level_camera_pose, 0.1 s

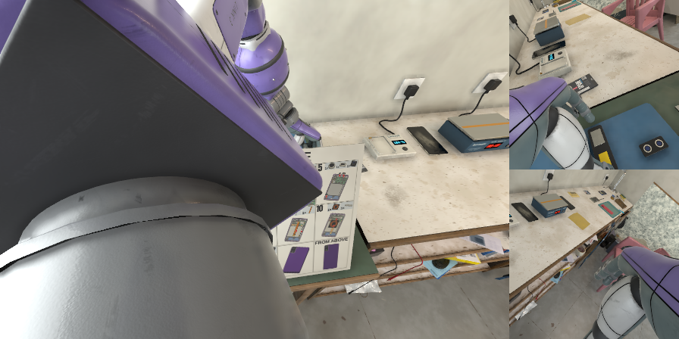R 291 131 16, 0 100 0, 94 0 34, 96, tips 15 -12 123, 21 106 124, 4 106 125, -13 107 122. L 162 485 454, 4 96 -27, -99 0 -14, 40, tips 15 -9 124, 15 -85 125, 6 -44 74, -10 -40 66. Base. Head 70 50. Camera 1385, 0 76 65, 100 0 0
R573533254500600500594500534096t500500500i500500500m500500500r500500500 L541621364504596473401500486040t500500500i500500500m500500500r500500500 B500500500 E500500

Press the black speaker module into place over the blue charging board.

hold
